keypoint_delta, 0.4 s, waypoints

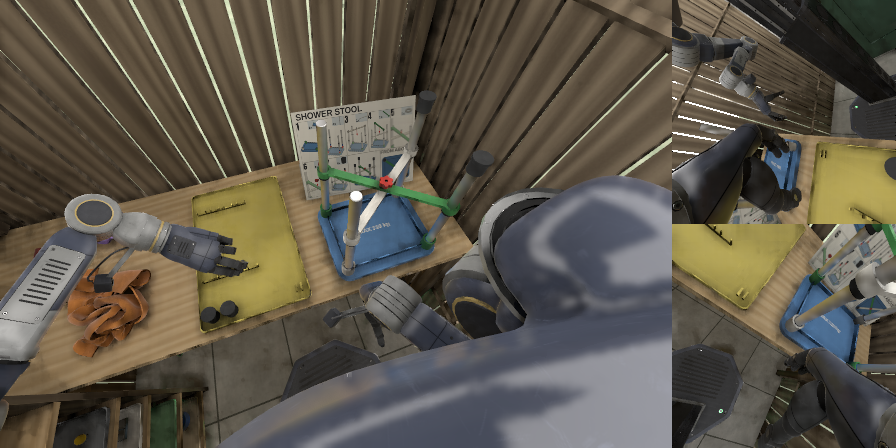R 91 645 128, 16 92 -36, -16 39 91, 96, tips 15 -12 123, 21 106 124, 4 106 125, -13 107 122, -28 104 102. L -243 536 229, 25 91 31, -90 10 43, 52, tips 15 -13 124, 24 -80 126, 6 -81 126, -10 -40 66, -21 -39 60. Base. Head -27 59. Camera 1572, 0 85 52, 100 0 0

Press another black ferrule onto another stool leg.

R500500500 L435642446518500496502500486t500500500i500500500m500500500r500500499l500500500 B500500500
